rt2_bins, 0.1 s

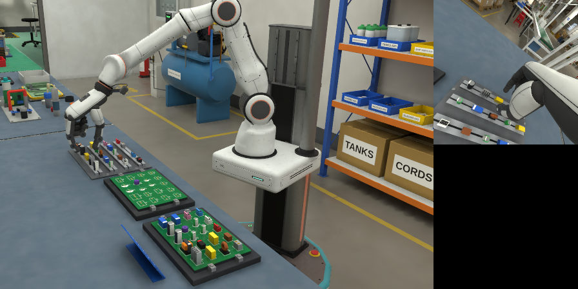R 551 -365 66, -1 1 -100, 93 -36 -1, 24, tips 21 35 177, 22 98 178, 9 62 106, -14 57 94, -30 55 85. Base. Camera 1356 882 605, -72 -60 -35, -64 76 3

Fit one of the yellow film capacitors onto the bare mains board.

0 128 128 123 128 128 128 224 128 129 128 128 127 128 128 128 128 128 128 128 128 128 128 128 128 128
